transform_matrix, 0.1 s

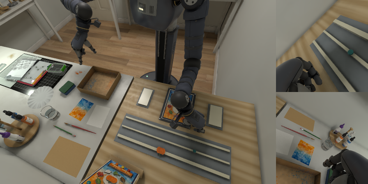R 481 -167 242, 0 0 -100, 100 0 0, 65, tips 15 -8 124, 15 99 126, 6 44 74, -10 40 66, -21 39 59. L 438 477 29, -1 -4 -100, 14 -99 3, 9, tips 18 -30 107, 18 -65 108, 6 -43 74, -10 -40 66, -21 -40 59. Base. Camera 726 445 705, -39 -41 -83, -60 79 -11
right matrix: -0.002 1.000 -0.002 0.481 1.000 0.002 -0.001 -0.167 -0.001 -0.002 -1.000 0.242; gripper: 0.065; thumb: 0.015 -0.008 0.124; index: 0.015 0.099 0.126; middle: 0.006 0.044 0.074; ring: -0.010 0.040 0.066; little: -0.021 0.039 0.059
left matrix: 0.990 0.139 -0.008 0.438 0.139 -0.990 -0.036 0.477 -0.012 0.034 -0.999 0.029; gripper: 0.009; thumb: 0.018 -0.030 0.107; index: 0.018 -0.065 0.108; middle: 0.006 -0.043 0.074; ring: -0.010 -0.040 0.066; little: -0.021 -0.040 0.059
base: 0.000 0.000 0.000

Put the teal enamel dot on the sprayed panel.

right matrix: -0.003 1.000 -0.003 0.481 1.000 0.003 -0.001 -0.167 -0.001 -0.003 -1.000 0.242; index: 0.015 0.103 0.124; ring: -0.010 0.040 0.065
left matrix: 0.995 0.101 -0.007 0.484 0.101 -0.995 0.001 0.511 -0.007 -0.001 -1.000 0.026; thumb: 0.018 -0.029 0.107; index: 0.018 -0.064 0.108; ring: -0.010 -0.040 0.065; little: -0.021 -0.040 0.060
